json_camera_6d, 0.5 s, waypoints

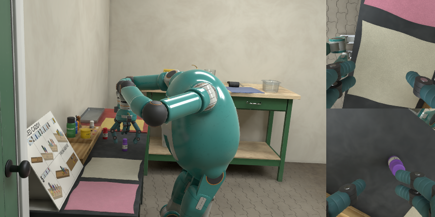R -224 116 1962, -6 97 22, 62 21 -76, 40, tips 0 -29 145, 12 28 147, -12 28 147. L -168 142 1625, -6 97 22, -98 -1 -22, 69, tips 0 44 145, 12 -42 146, -12 -42 146. Base. Camera 1461, 5 -97 -22
{"right": {"position": [-0.224, 0.116, 1.962], "rotation": [0.785, -0.092, 0.612, 0.616, 0.211, -0.759], "gripper": 0.040, "thumb": [0.000, -0.029, 0.145], "index": [0.012, 0.028, 0.147], "middle": [-0.012, 0.028, 0.147]}, "left": {"position": [-0.168, 0.142, 1.625], "rotation": [0.207, 0.226, -0.952, -0.977, -0.011, -0.215], "gripper": 0.069, "thumb": [0.000, 0.044, 0.145], "index": [0.012, -0.042, 0.146], "middle": [-0.012, -0.042, 0.146]}, "base": [0.000, 0.000, 0.000]}

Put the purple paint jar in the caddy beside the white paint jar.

{"right": {"position": [-0.206, 0.136, 1.942], "rotation": [0.786, -0.093, 0.611, 0.615, 0.208, -0.760], "gripper": 0.040, "thumb": [0.000, -0.029, 0.145], "index": [0.012, 0.028, 0.147], "middle": [-0.012, 0.028, 0.147]}, "left": {"position": [-0.168, 0.142, 1.625], "rotation": [0.207, 0.227, -0.952, -0.977, -0.011, -0.215], "gripper": 0.070, "thumb": [0.000, 0.044, 0.146], "index": [0.012, -0.043, 0.146], "middle": [-0.012, -0.043, 0.146]}, "base": [0.000, 0.000, 0.000]}
